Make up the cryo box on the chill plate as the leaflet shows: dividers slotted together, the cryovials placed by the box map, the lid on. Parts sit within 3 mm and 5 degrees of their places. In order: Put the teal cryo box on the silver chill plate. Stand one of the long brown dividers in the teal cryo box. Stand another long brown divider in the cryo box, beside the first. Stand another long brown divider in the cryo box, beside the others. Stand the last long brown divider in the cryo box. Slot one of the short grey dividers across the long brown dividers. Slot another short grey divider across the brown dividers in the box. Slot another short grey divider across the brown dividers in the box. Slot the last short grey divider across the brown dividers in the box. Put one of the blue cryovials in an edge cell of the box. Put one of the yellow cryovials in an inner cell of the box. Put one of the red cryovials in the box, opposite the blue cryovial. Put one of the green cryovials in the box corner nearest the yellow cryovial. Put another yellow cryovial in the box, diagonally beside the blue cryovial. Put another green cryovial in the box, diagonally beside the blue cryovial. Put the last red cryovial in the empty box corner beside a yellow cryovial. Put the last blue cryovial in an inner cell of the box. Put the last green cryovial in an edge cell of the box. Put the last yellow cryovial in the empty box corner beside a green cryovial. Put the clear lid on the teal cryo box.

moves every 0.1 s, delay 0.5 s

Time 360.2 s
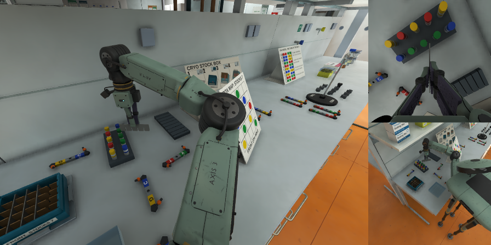C535 R445587366500600502509498600001e522549323

R469500455499518501500e479502506
R469501455499518500500e475505508
R469500454499519500500e472503507
R469500455499518501500e471497503
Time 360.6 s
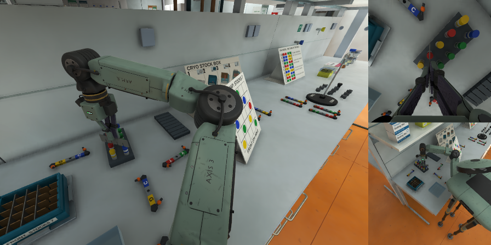C535 R432587346500600501536499593001e517543322

R469501455500518501500e468501504
R470502455500518500500e466501503
R476505464499515500500e471504503
R483507475499511500500e478509504
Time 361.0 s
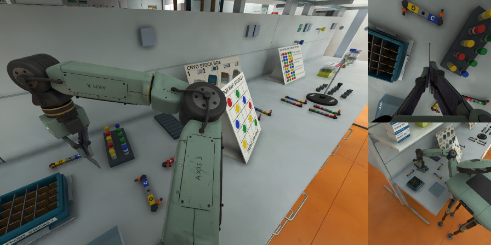C535 R419587326501600501560499580001e507544324

R491507488499506501500e488510504
R497506496
R500503500500500500500
hold
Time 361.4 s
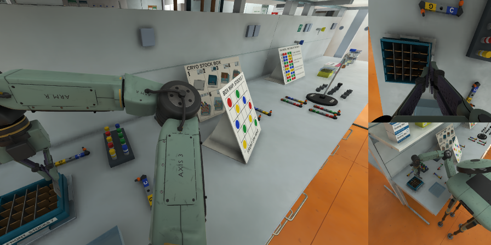C535 R406588308501600501578499563001e493544325

R500500500
hold
hold
R500502500
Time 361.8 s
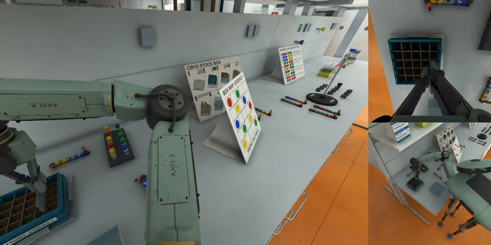C535 R404590305500600500581500558001e490547326

R499504500
R499506500
R500506500
R500505500
R500505500
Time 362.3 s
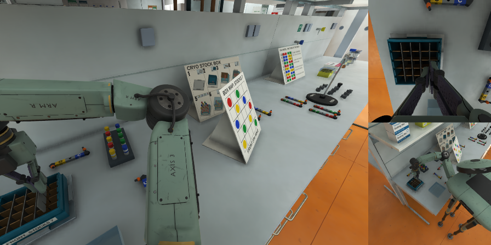C535 R404590305500600500581500559001e490547326

R500506499
R500506499
R501506500
R501506500
